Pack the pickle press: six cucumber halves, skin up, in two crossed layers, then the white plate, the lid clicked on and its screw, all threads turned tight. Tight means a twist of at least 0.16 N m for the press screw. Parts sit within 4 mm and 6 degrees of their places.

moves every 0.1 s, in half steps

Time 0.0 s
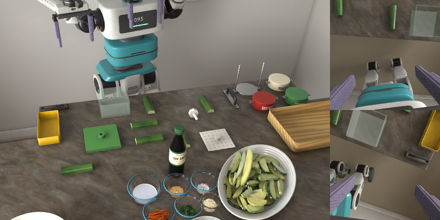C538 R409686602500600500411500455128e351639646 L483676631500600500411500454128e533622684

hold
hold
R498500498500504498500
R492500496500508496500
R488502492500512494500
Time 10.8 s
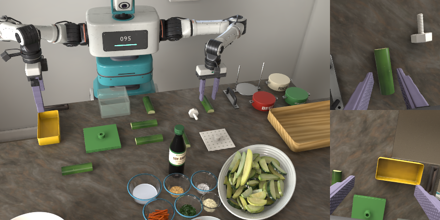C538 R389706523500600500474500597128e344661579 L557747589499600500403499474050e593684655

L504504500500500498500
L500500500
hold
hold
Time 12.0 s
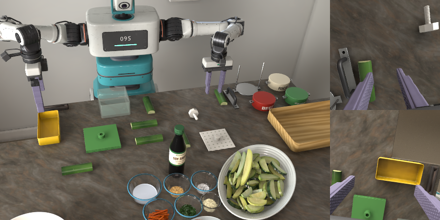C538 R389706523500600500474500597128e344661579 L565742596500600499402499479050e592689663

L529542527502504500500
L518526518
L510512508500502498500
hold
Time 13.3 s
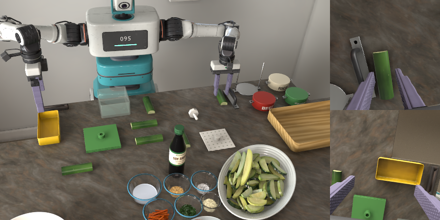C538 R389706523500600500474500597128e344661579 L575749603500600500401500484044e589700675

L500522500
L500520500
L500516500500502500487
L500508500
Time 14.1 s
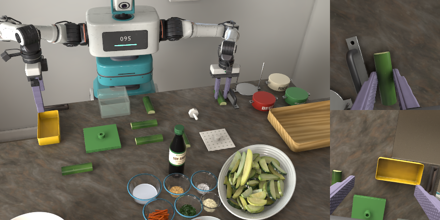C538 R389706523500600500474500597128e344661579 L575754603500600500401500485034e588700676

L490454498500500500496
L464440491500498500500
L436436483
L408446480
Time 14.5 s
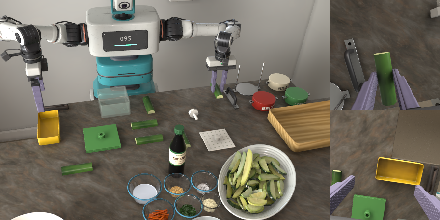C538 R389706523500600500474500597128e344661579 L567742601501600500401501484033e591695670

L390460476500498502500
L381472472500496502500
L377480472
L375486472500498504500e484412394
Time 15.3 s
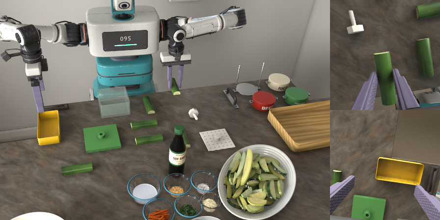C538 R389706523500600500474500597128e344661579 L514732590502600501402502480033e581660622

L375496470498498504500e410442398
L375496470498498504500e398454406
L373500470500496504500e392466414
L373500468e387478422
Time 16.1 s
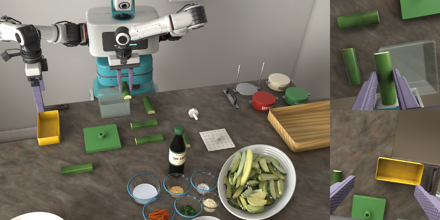C538 R389706523500600500474500597128e344661579 L460732579502600501403502476033e531646589

L410502476498498504500
L434500481
L458498487
L480498492
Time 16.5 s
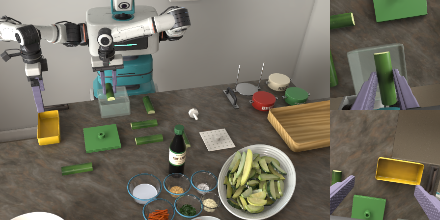C538 R389706523500600500474500597128e344661579 L444732576500600500403500475033e517648586

L494500496
hold
hold
hold
L500522498
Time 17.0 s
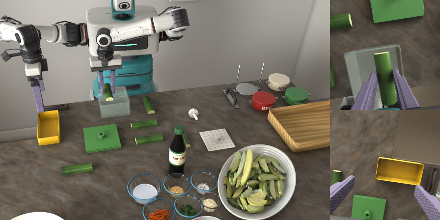C538 R389706523500600500474500597128e344661579 L444732576500600500403500475033e516648586

L500546498
L500564500
L500572500e486524486
L498560500
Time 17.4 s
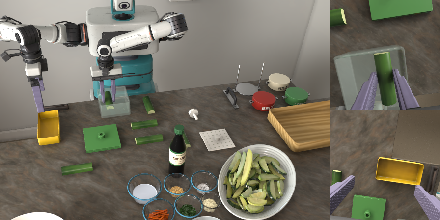C538 R389706523500600500474500597128e344661579 L444746576500600500403500475033e514653583

L498540500
L500522500
L502512500500498500510
L500506500500498500505
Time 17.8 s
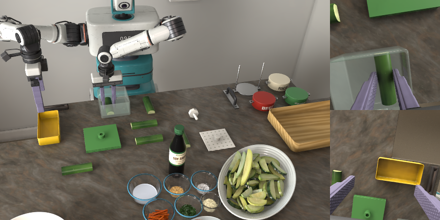C538 R389706523500600500474500597128e344661579 L444752575500600500403500474033e513656582

L498502500500500500500
hold
L500496500
L500474500
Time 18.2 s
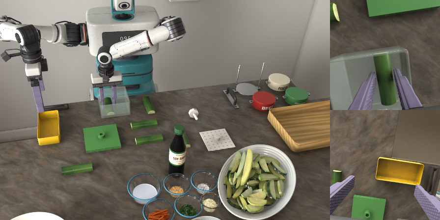C538 R389706523500600500474500597128e344661579 L443752575500600500403500474038e513656582

L506456504500500500462
L528470515
L546494525
L536506517
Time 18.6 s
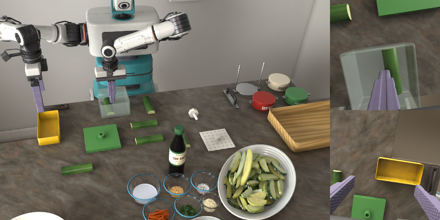C538 R389706523500600500474500597128e344661579 L447746578500600500403500474000e519652584

L512510506
L500512502
L498514500
L500520500e492504498
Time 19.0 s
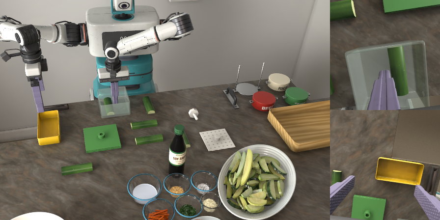C538 R389706523500600500474500597128e344661579 L450749579500600500403500474000e520653583

L500524500e490506496
L496516498e492504496
L492504498
L486500496
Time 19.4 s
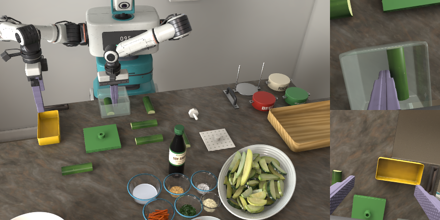C538 R389706523500600500474500597128e344661579 L450752579500600500403500474000e518654583

L482498494
L482498494
L486498496
L492498498
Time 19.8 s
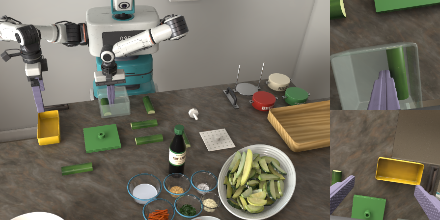C538 R389706523500600500474500597128e344661579 L446752578500600500403500474000e515655582

hold
hold
L500476500
L504452498
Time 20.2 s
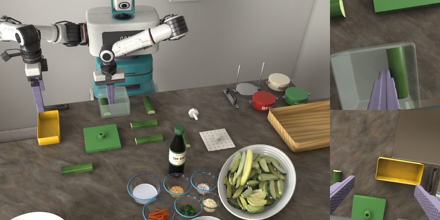C538 R389706523500600500474500597128e344661579 L446751578500600500403500474000e515654583

L520436490
L540430479500500500540
L567444463500500500540
L591464448500502500540e580496521
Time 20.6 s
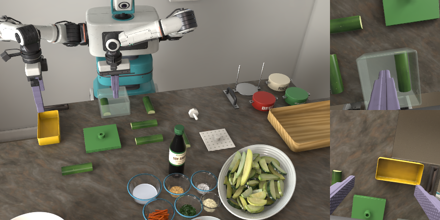C538 R389706523500600500474500597128e344661579 L455735573500600499403499474000e527650586

L601478442502500500540e582504521
L603486440500500498540e576510521
L605496440500500498527e570518519
L605502440e564522519
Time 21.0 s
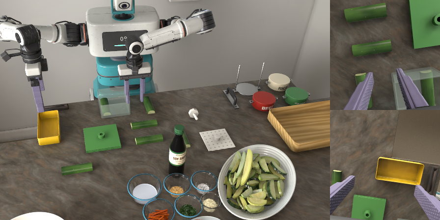C538 R389706523500600500474500597128e344661579 L477732559499600500403499475050e545652590

L603506440e556522519
L603508440
L603514440
L603520440
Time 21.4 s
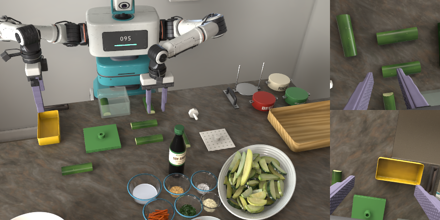C538 R389706523500600500474500597128e344661579 L497733547499600501403499475050e557658594

L599528440
L595536444
L581542455e514526500
L563544463
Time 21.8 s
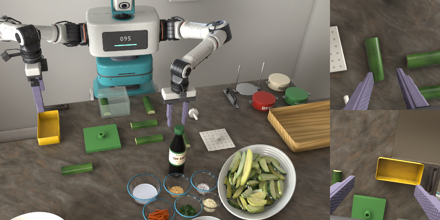C538 R389706523500600500474500597128e344661579 L519740535499600501403500474050e563665595

L538538475
L520528488
L508514496
L502504498
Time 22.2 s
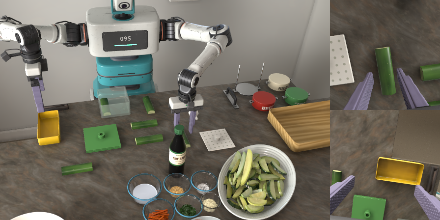C538 R389706523500600500474500597128e344661579 L527748530500600501403500475050e563669594

hold
hold
L498516498500500500496
L498530498
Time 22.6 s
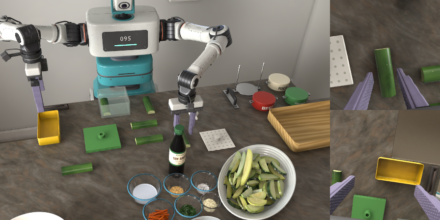C538 R389706523500600500474500597128e344661579 L526751530500600500403500475049e563670594

L498528500
L498518500500500500485
L498510500
L500502500
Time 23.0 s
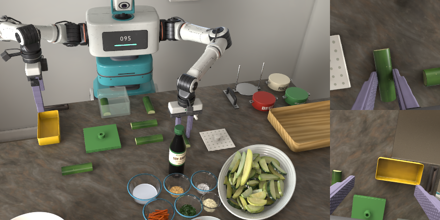C538 R389706523500600500474500597128e344661579 L526753530500600500403500475033e563671593

L496482502500500500500
L490458506
L470440521
L447436537e492458510
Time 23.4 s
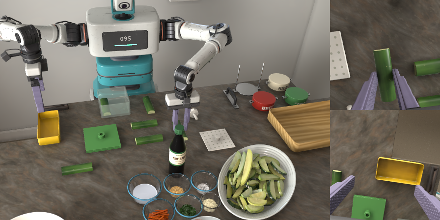C538 R389706523500600500474500597128e344661579 L521744533500600500403500475033e563668595

L425444549e486456508
L411456560e482460504
L405466564
L403472566
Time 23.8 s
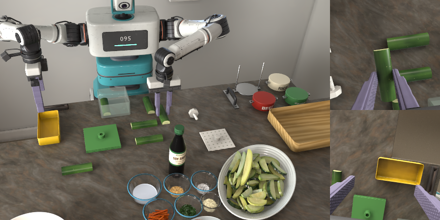C538 R389706523500600500474500597128e344661579 L502735546501600500403500475033e559659596

L401480568
L401486568
L401490568e448470485
L399492568e440468485
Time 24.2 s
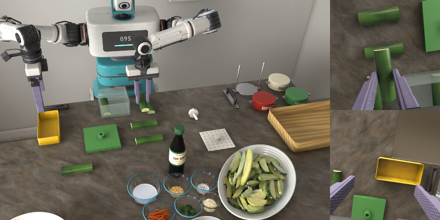C538 R389706523500600500474500597128e344661579 L480732562501600500403501474033e549652593

L399494568e434474483
L401496566e430478483
L415502558e434484485
L429504547e442488489
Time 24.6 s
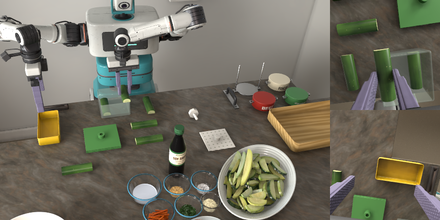C538 R389706523500600500474500597128e344661579 L460731576501600500403501474033e533647589

L449506535
L468506521
L484502508
L496500502
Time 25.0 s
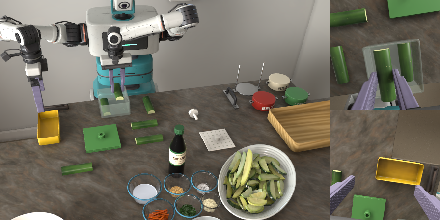C538 R389706523500600500474500597128e344661579 L454732580500600500403500474033e526646588

hold
hold
L500522500
L500546498
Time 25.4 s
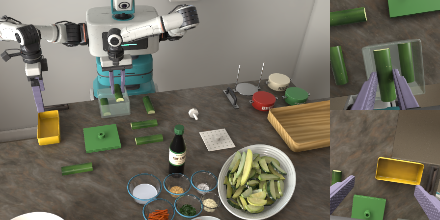C538 R389706523500600500474500597128e344661579 L454734580500600500403500475033e526647588

L500564498
L500572498
L500560500e486518488
L502540500
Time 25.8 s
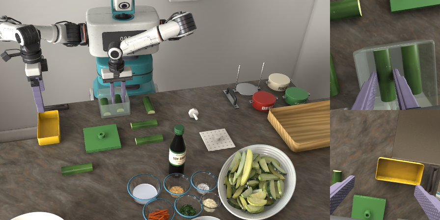C538 R389706523500600500474500597128e344661579 L454750580500600500403500475033e523652584

L502522500
L500512500500502500506
L500506500
hold
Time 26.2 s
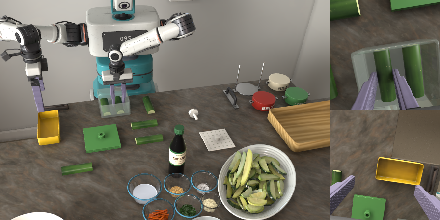C538 R389706523500600500474500597128e344661579 L454752580500600500403500475033e522653583

hold
hold
hold
L500496500
